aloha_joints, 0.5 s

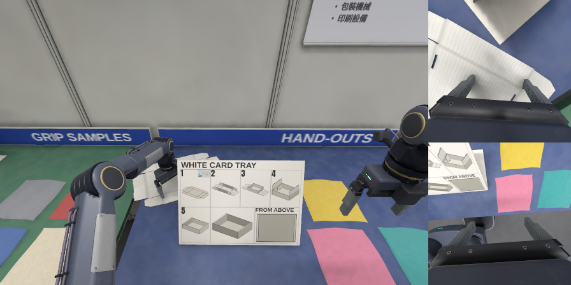R joints -6 -7 -13 96 -22 88 -7, 329 -360 1113, 0 0 -100, 0 -100 0, 110. L joints 5 68 14 47 -30 74 -123, 641 180 816, -8 -8 -99, -70 71 0, 108. Torso joints 483. Base. Camera 59 -1 1510, 80 0 -61, 0 -100 0
[0.087, 1.185, 0.253, 0.816, -0.525, 1.286, -2.148, 0.98, -0.101, -0.124, -0.232, 1.680, -0.376, 1.538, -0.126, 1.00, 0.483, 0.000, 0.000, 0.000]

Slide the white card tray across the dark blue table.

[0.098, 1.187, 0.251, 0.830, -0.514, 1.265, -2.119, 0.98, -0.102, -0.123, -0.232, 1.678, -0.375, 1.539, -0.125, 1.00, 0.482, 0.000, 0.000, 0.000]
